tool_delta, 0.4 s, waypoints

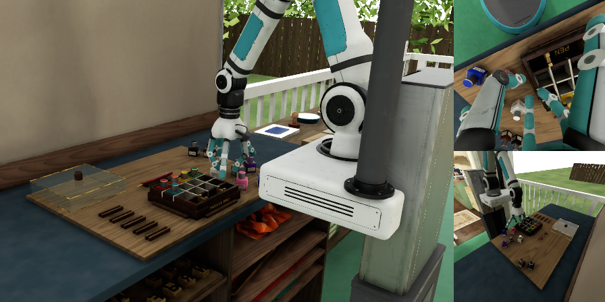R 18 457 1223, 0 100 -1, -91 0 42, 32, tips 0 -24 147, 112 -36 129, 14 20 147, -14 19 147, -112 -37 129. Base. Camera 560, 1 32 95, 100 -4 0

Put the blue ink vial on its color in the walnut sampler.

R386424506500499464501t500501500i500500500m500500500r500500500l500500500 B500500500
